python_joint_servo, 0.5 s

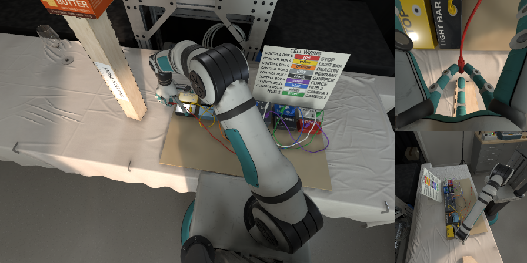R joints -42 51 77 -2 53 -83, 536 427 129, 0 -3 -100, -60 80 -2, 97, tips 0 -118 127, 112 -37 129, 9 8 148, -22 32 146, -11 -5 148. Torso joints 663. Base. Camera 6 200 869, 46 8 -88, 17 -99 0
arm.servo_j([-0.738, 0.895, 1.337, -0.027, 0.932, -1.457])
arm.gripper.move(0.097)
arm.move_thumb(0.000, -0.118, 0.127)
arm.move_index(0.112, -0.037, 0.129)
arm.move_middle(0.009, 0.008, 0.148)
arm.move_ring(-0.022, 0.032, 0.146)
arm.move_little(-0.011, -0.005, 0.148)
torso.move(0.663)
base.move(0.000, 0.000, 0.000)

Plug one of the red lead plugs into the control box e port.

arm.servo_j([-0.715, 1.030, 1.256, -0.037, 0.875, -1.471])
arm.gripper.move(0.082)
arm.move_middle(-0.001, -0.001, 0.140)
arm.move_little(0.001, 0.002, 0.140)
